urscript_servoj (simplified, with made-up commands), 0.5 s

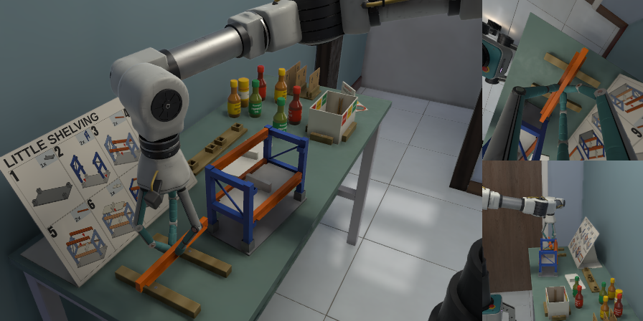R joints 81 -5 -93 62 -101 82 -112, 514 203 93, 0 0 -100, 100 0 0, 6, tips 0 -13 199, 6 5 198, -6 5 198. Torso joints 308. Base. Camera 126 614 636, 43 -72 -55, -86 -51 0
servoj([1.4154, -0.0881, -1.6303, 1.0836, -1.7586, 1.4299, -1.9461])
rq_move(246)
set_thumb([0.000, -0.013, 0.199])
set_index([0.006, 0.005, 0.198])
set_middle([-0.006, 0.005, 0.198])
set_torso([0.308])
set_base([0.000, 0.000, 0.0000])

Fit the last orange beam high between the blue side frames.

servoj([1.5710, 0.0134, -1.5321, 1.2697, -1.6387, 1.5897, -1.8582])
rq_move(255)
set_thumb([0.000, -0.003, 0.196])
set_index([-0.002, -0.001, 0.195])
set_middle([0.001, -0.001, 0.195])
